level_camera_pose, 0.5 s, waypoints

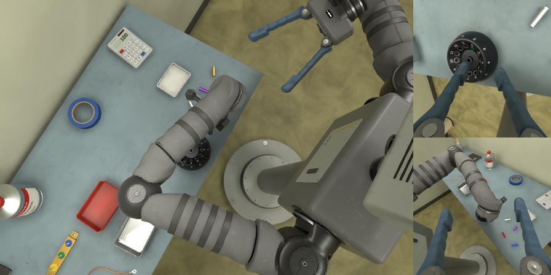R 138 588 261, -75 50 -43, -48 5 88, 124. L -17 938 154, -28 92 -29, 63 40 67, 54. Camera 1021, 0 99 16, 100 0 0
R535647315425550457452505588124 L496734288472592471563540567054

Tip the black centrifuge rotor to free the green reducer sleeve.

L496742288464585462558552562050
